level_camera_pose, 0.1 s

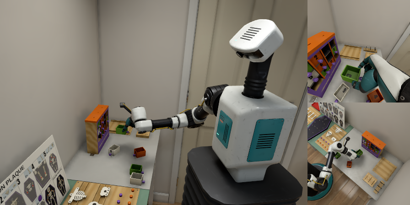R -134 668 1173, -50 85 14, 26 0 97, 24, tips 15 20 124, 16 73 125, 6 45 63, -10 42 56, -22 41 52. Base. Camera 831, 2 39 92, 100 -5 0
R467667543450585514526500597024t500500500i500500500m500500500r500500500l500500500 B500500500

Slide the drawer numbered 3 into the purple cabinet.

R459661554448584514525499597009t501516497i502484497r500501500
